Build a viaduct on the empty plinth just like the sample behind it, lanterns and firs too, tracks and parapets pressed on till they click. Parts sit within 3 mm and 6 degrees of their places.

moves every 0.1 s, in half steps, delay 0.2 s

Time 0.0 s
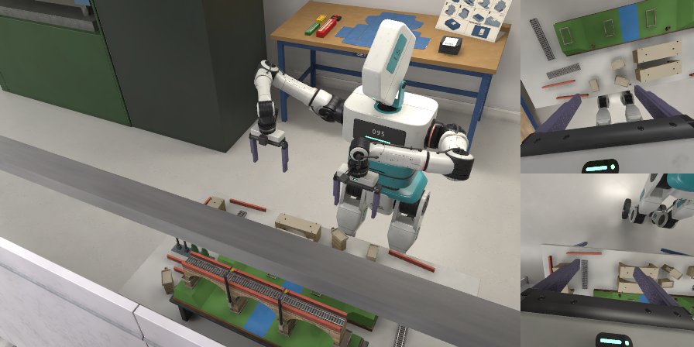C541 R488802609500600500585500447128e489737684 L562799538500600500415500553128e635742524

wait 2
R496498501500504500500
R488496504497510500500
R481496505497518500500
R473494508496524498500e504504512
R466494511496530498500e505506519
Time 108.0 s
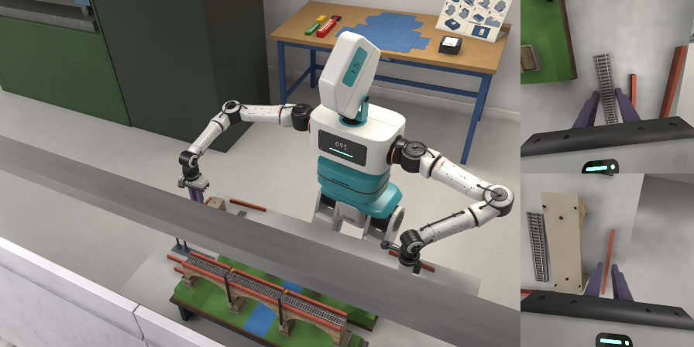C541 R405857612500600500412500548021e450775671 L601865497500600500541500591035e670774514

hold
L500472500
L500440500
L500418500
L498406501
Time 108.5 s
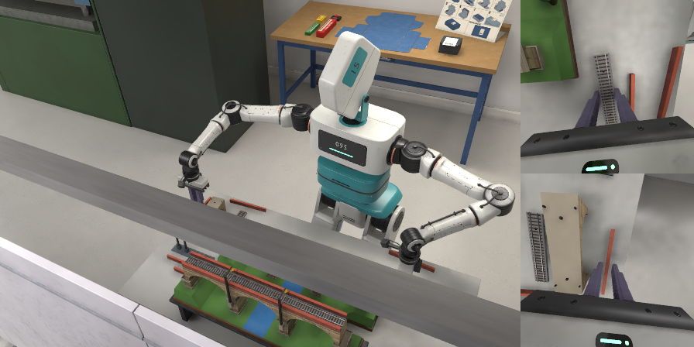C541 R405857612500600500412500548021e450775671 L601860497500600500541500591035e671773515

L496400501
L492400499
L476406495
Re498500501 L457414493502502499500e457480460
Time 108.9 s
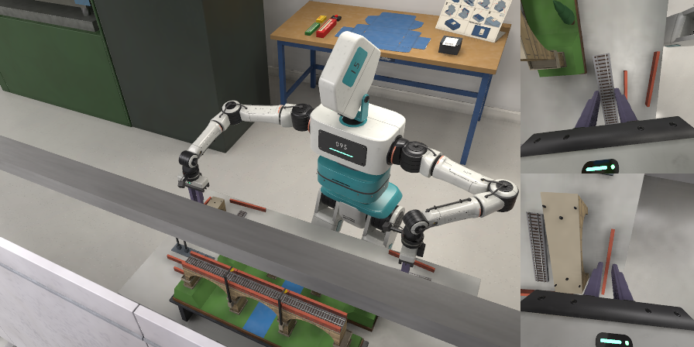C541 R405857612500600500412500548021e450775671 L601840497500600500541501591035e673771517

L434428490502504499500e438472449
L419444486
L411464485500504500500
L404476483
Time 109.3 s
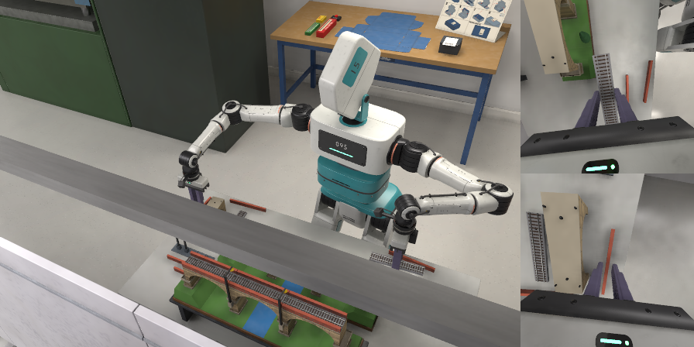C541 R405857612500600500412500548021e450775671 L590822495500600500542500591035e665767510

L402484484500504503500
L402488484498504501500
L405494484498504501500
L411500485500504503500
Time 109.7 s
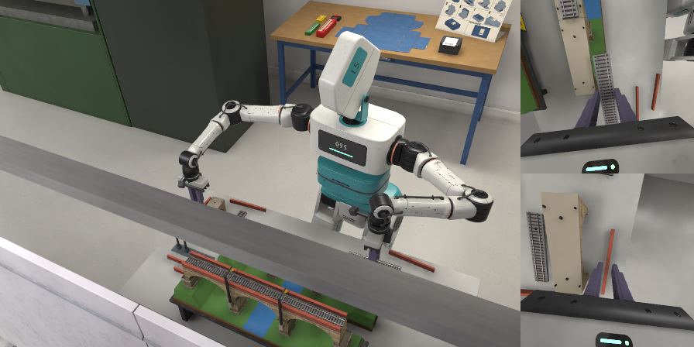C541 R405857612500600500412500548021e450775671 L569817492500600501545499589035e645762499

L425510487500504503500e433490491
L442520489e448496494
L464524492
L482524496498502501500
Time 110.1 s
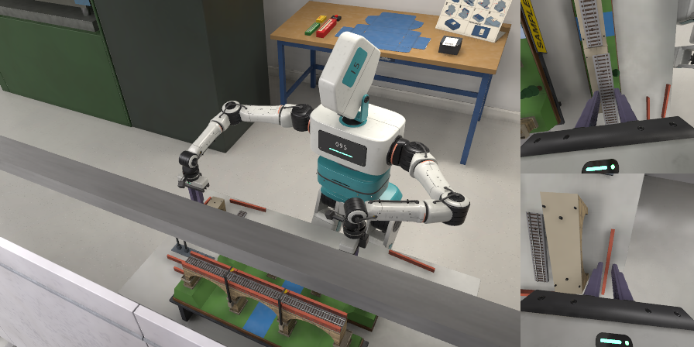C541 R405857612500600500412500548021e450775671 L551818489500600501547499588035e626760495

L494516499
hold
L502500499
hold
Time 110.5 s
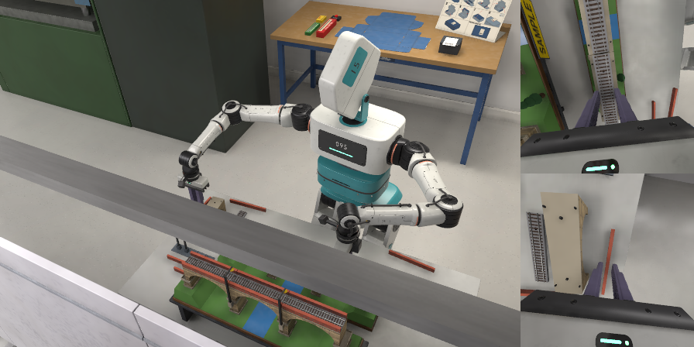C541 R405857612500600500412500548021e450775671 L547822488500600500548500588035e621762495

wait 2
L498502501
L497506502
L497508502
L498508501
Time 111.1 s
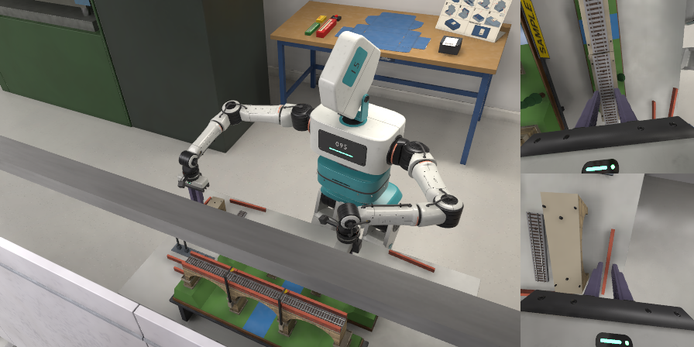C541 R405857612500600500412500548021e450775671 L547822488500600500548500588035e621762495

L500510500
L500510500
L500506500
hold
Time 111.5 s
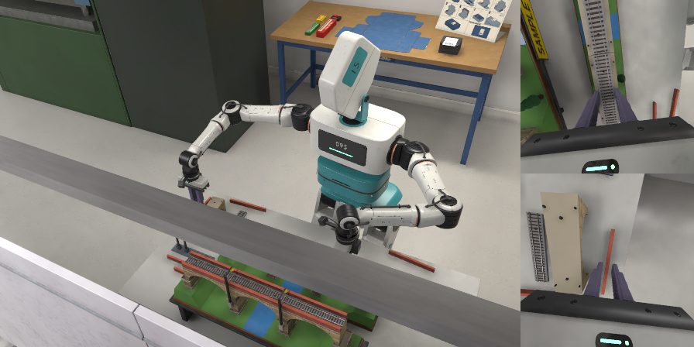C541 R405857612500600500412500548021e450775671 L546824488500600500548500588035e621762494

hold
L500512500
L500522500
L500528500
L500536500
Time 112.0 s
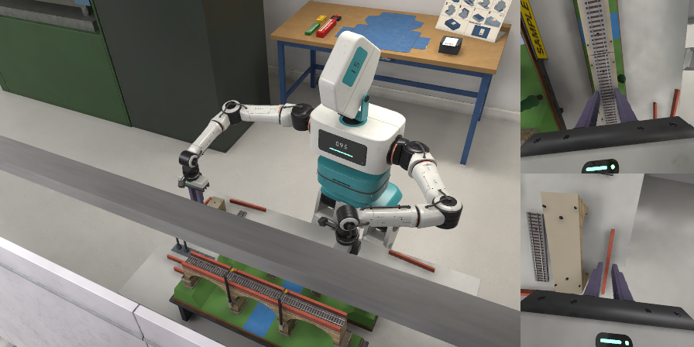C541 R405857612500600500412500548021e450775671 L546825488500600500548500588035e621763494

hold
hold
hold
L502518499
L502504499
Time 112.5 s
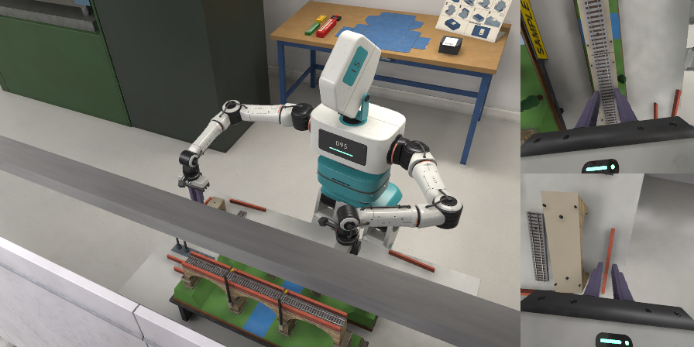C541 R406857612500600500412500548021e450775671 L546825488499600499548501588035e621763494

L500498500
L500496500
hold
L500496500
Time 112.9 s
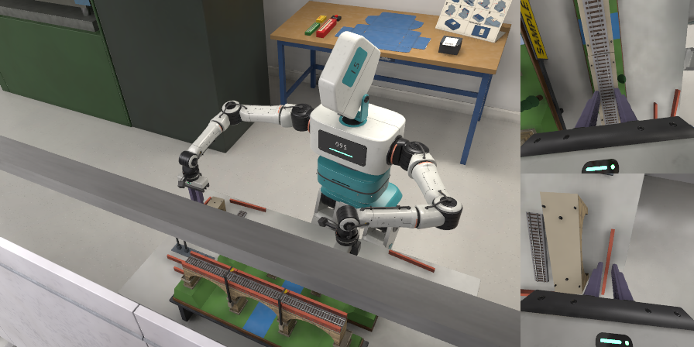C541 R405857612500600500412500548021e450775671 L546825488500600500548500588035e621763494

hold
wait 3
L500502500500500500513
hold
L500502500
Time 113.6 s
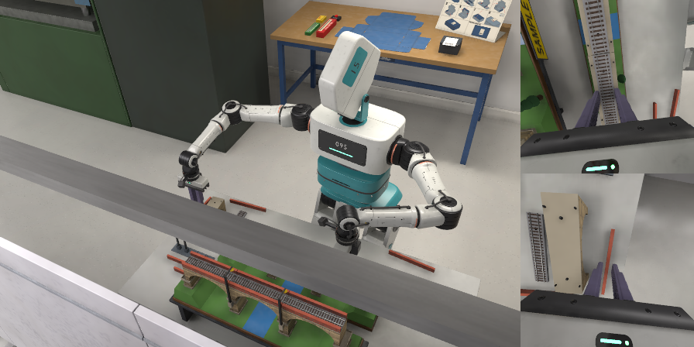C541 R405857612500600500412500548021e450775671 L546824488500600500548500588035e621763494

hold
hold
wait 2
R500514500 L506482501
R498526501 L516462501
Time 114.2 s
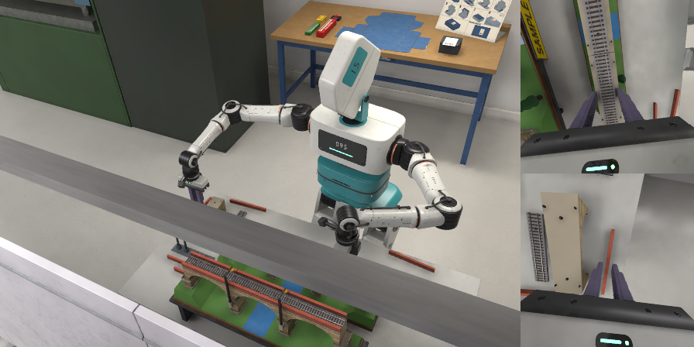C541 R405857612500600500412500548021e450775671 L546825488500600500548500588048e621763494

R498526501 L543460497
R500520500 L572468496
L588474496e579490515
R500502500 L586480497
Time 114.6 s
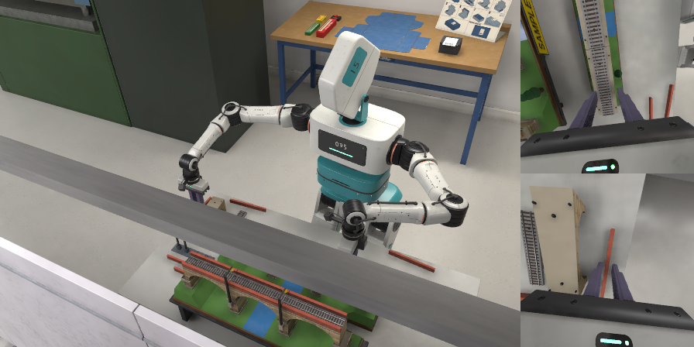C541 R405862612500600500412500548021e450776670 L553818488500600500548500588048e625761495

L573484497
L560488497
L546492498
L532494499
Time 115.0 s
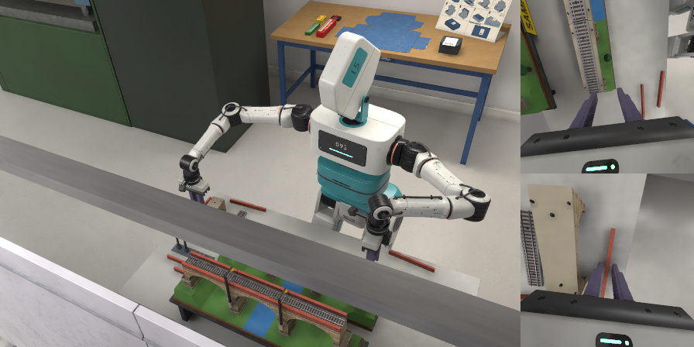C541 R405862612500600500412500548021e450777670 L570813487499600500548500588048e642761499

L516496501
hold
hold
R500500500498500501479
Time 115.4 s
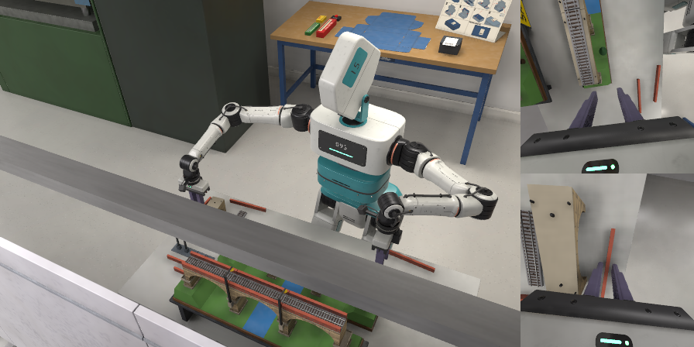C541 R405862612500600500412500548021e450777670 L576812487499600500548500588048e648762501

hold
hold
hold
hold
hold
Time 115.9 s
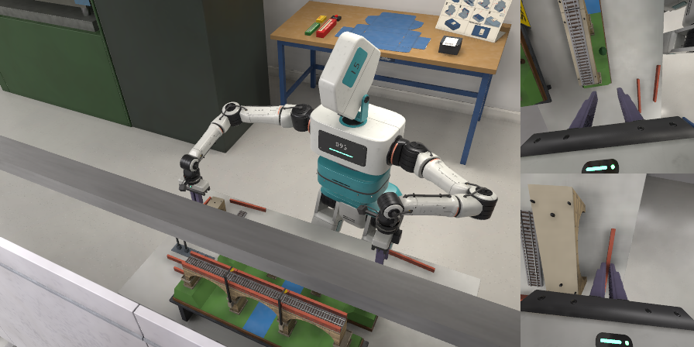C541 R405862612499600499412500548008e450777670 L576812487500600500548500588048e648762501

R500470500
R500436500
R502408499 L502500499
R506398495502502499500
R516398485502508499500e496474498
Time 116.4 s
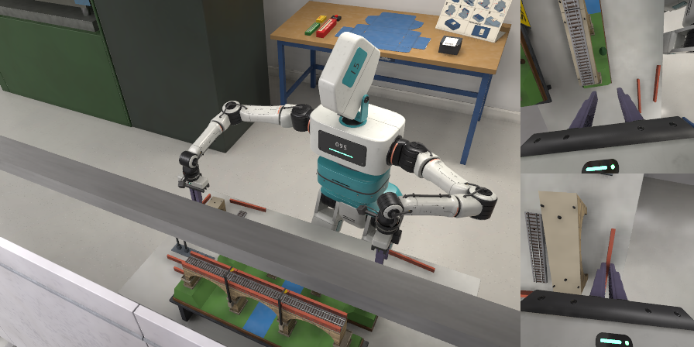C541 R405855612499600499412500548008e450775672 L576812487500600500548500588048e648762501

R531404471502514499500e498474487
R547420457502520499500
R562440443502526499500
R572462433502530499500
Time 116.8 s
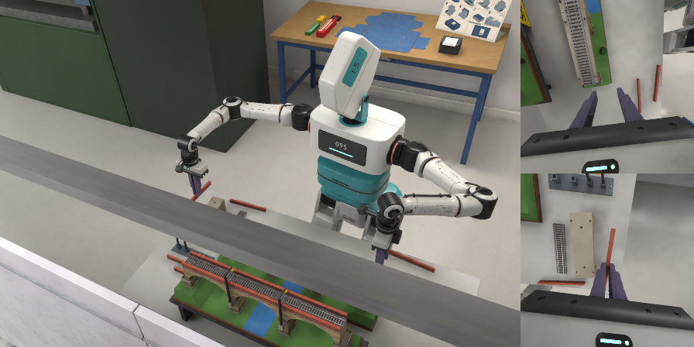C541 R409833608499600499415500553008e450770672 L576812487500600500548500588048e648761501

R577478429500532500500
R578486428499534498500
R578488428499534498500
R580490427499534498500e492486443
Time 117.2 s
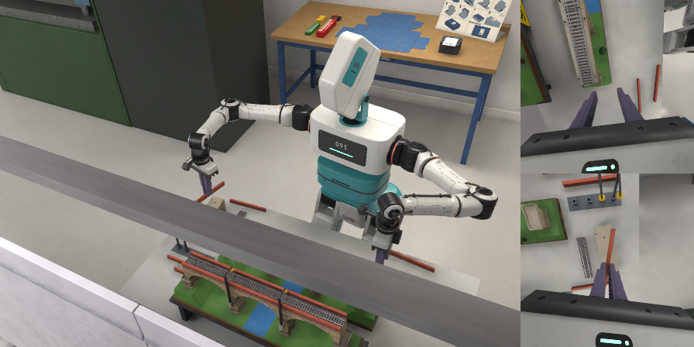C541 R424824594499600500429499570008e448768665 L576812487500600500548500588048e648761501

R580490427499534498500
R578488428500534500500
R578488428500534500500
R580488427499536498500
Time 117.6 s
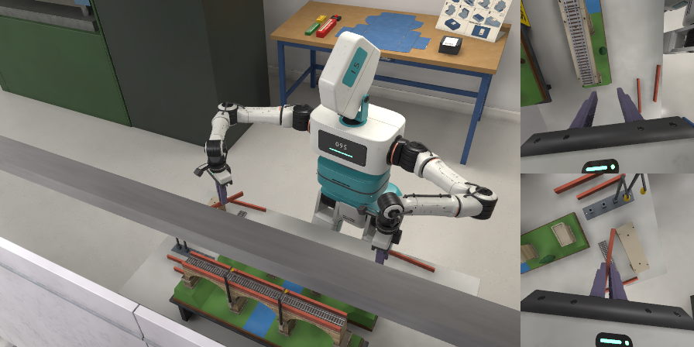C541 R441821578499600500450500586008e446766652 L576812487500600500548500588048e648761501

R580488427499536498500
R578490428499534498500
R578490428500534500500
R578488428500534500500
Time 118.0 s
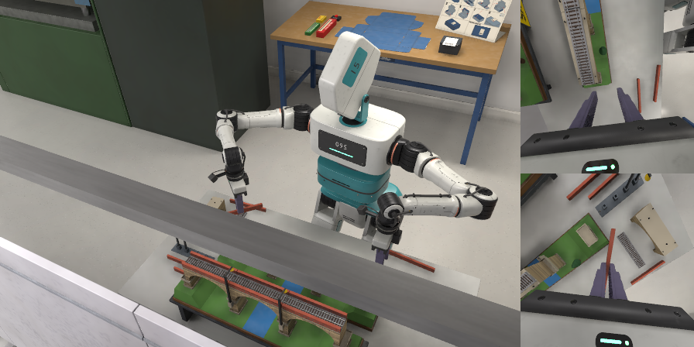C541 R459819562500600501474499597008e447764635 L576812487500600500548500588048e648761501

R580488427500534500500
R580488427497534500500
R578490428497534500500e543482425
R578490428499534498500
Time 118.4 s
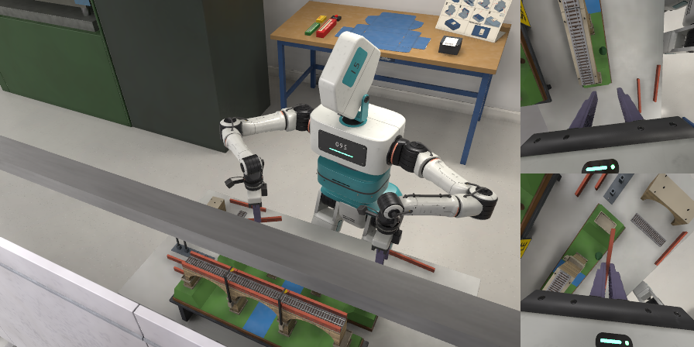C541 R476816546500600501500499600008e453761615 L576812487500600500548500588048e648761501

R578490428500534500500
R577492429498532501500
R572498433498530501500
R562510443497526500500
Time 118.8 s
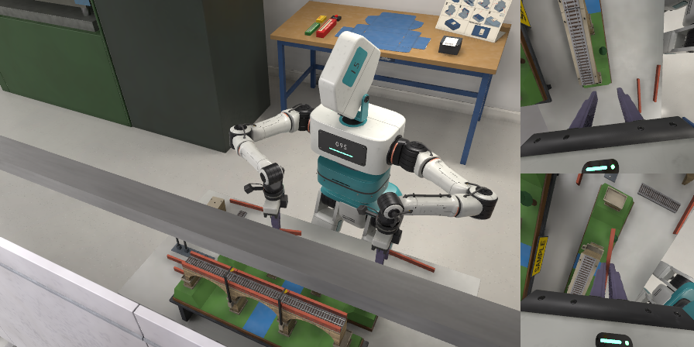C541 R494814530500600501526499597008e465757597 L576812487500600500548500588048e648761501

R549520453497522500500
R530526470497514500500
R515526486500506500500
R505518496
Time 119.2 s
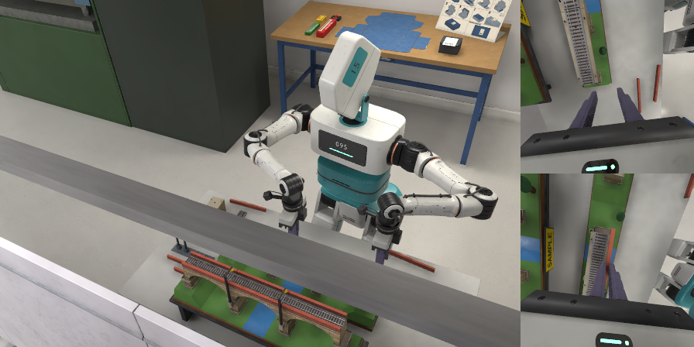C541 R507815518500600501543499590008e478757585 L576812487500600500548500588048e648761501

hold
hold
hold
R498502501
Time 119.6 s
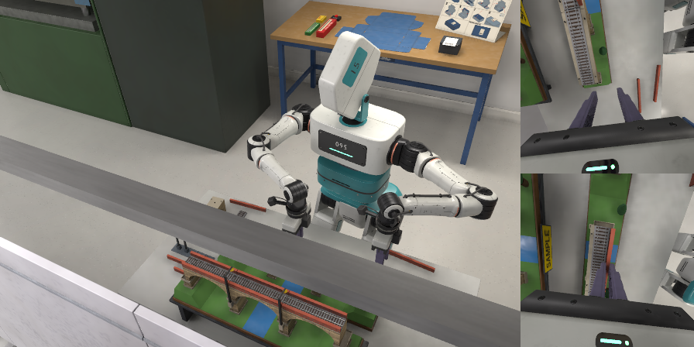C541 R510819515500600501548499588008e480759583 L576812487500600500548500588048e648761501

R497506502500500503500
R498508501
R500510500
R500510500
R500510500
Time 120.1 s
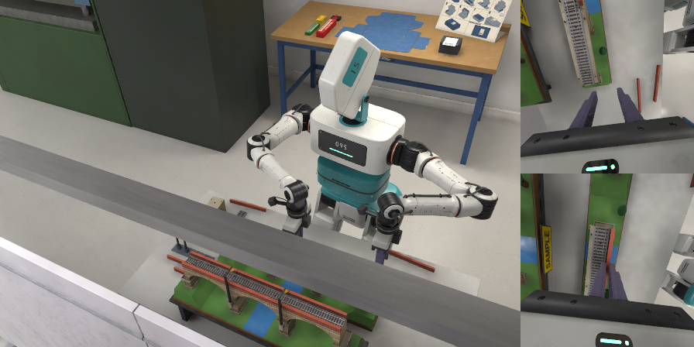C541 R509820515499600501548500588008e479759583 L576812487500600500548500588048e648761501

hold
hold
R499502498500500500500
hold
